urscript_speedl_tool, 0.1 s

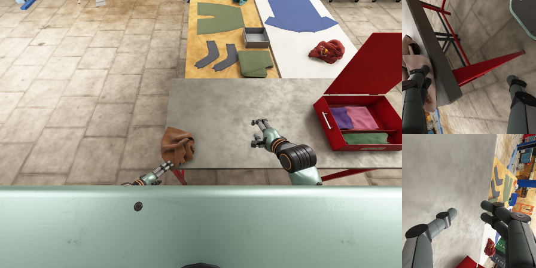R 240 566 307, -16 64 75, -14 -77 63, 40, tips 0 -29 145, 12 28 147, -12 28 146. L -197 816 175, 49 71 51, -49 71 -51, 126, tips 0 75 146, 12 -74 146, -12 -74 146. Base. Head 0 63. Camera 1638, 0 89 45, 100 0 0

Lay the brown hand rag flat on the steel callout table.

speedl(in_tool([0.000, 0.000, 0.000, 0.00, 0.00, 0.00]), a=5) # right
rq_move(174) # right
set_thumb([0.000, 0.000, 0.000]) # right
set_index([0.000, 0.000, 0.000]) # right
set_middle([0.000, 0.000, 0.000]) # right
speedl(in_tool([0.026, 0.012, -0.008, 0.03, -0.04, -0.05]), a=5) # left
rq_move(0) # left
set_thumb([0.000, 0.000, 0.000]) # left
set_index([0.000, 0.000, 0.000]) # left
set_middle([0.000, 0.000, 0.000]) # left
set_base([0.000, 0.000, 0.00])
set_head([0.00, 0.00])
